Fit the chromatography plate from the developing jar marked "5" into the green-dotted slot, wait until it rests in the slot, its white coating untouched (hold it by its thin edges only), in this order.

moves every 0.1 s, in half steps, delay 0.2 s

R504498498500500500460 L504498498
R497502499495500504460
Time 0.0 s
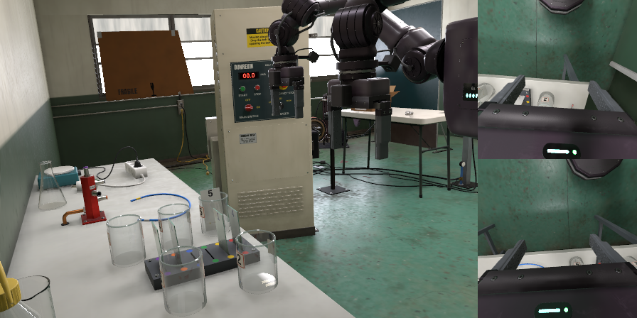C513 R535530514500600500540500408110e596449558 L553538419500600500540500408110e618463382

R488510499491498513460
R476522500482498526500
R458532500473498542466
R453536498471502547500
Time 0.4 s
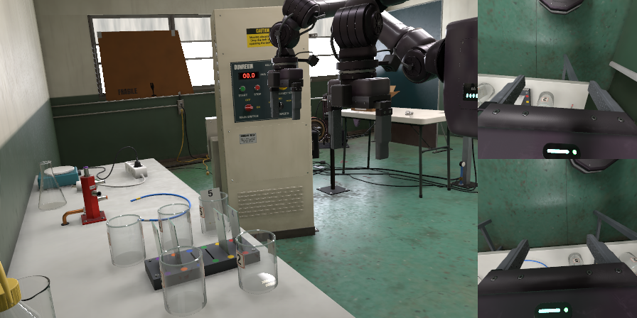C513 R532532514493600495541498409093e597451561 L553538418500600500540500408110e618463382

R456530496477508544500
R459526493481510540500e521580545
R455528488483514544500e530536526
R445530486482522551500e528516518
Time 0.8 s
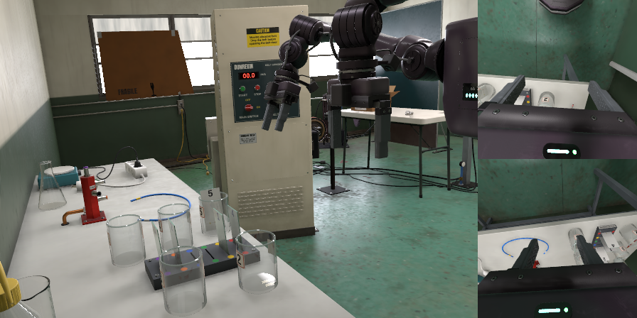C513 R523539514465591478540493409066e602474580 L553538419500600500540500408110e618463383

R438528485482530555500
R431524482482536555500
R433520476486540544500
R444512471491540528500
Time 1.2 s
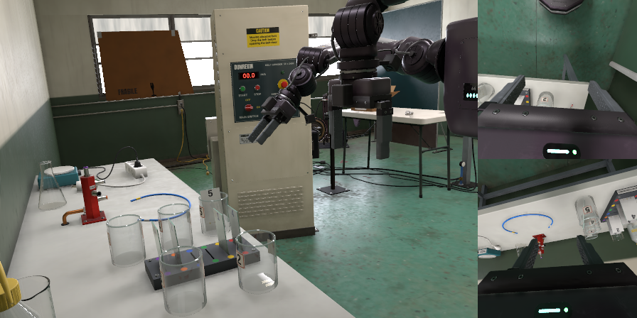C513 R509546510428565476525493403066e606481584 L554538418500600500540500408110e618463382

R452506470493538519500
R458504467494538512500
R465502464495540503500
R469500462495540498500
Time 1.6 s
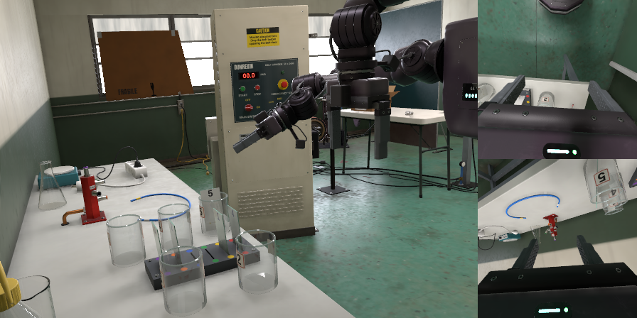C513 R496549504412548496498487401066e594510580 L553538419500600500540500408110e618463383

R469500462494542492500
R473502462490544485500
R477506460486544480500
R478510459481546474500
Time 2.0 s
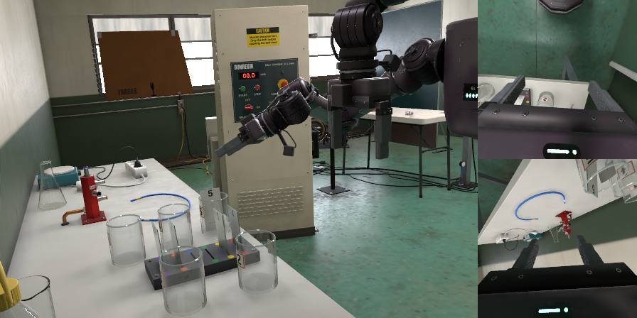C513 R488549495417552520467483407066e582539557 L553538419500600500540500408110e618463382

R479514457477550466500
R484522457473548462500
R490526460470542461500
R494528465468536460500
